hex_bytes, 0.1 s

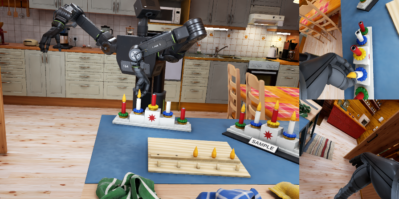R -483 144 1354, 0 100 0, -42 0 -91, 81, tips 13 -10 103, 18 89 104, 3 90 105, -11 90 102, -24 88 86. L -29 322 1269, -30 93 -22, -75 -37 -54, 13, tips 13 -25 104, 20 -52 105, 5 -51 104, -8 -36 47, -18 -35 43. Base. Camera 480, 2 26 96, 100 -7 0

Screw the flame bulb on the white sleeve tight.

80080080080080080000080080080080080080080080080080080080080080080080080080080B81B7BBFFF7F484C8198067E78058007E580F800800800800800800800800800
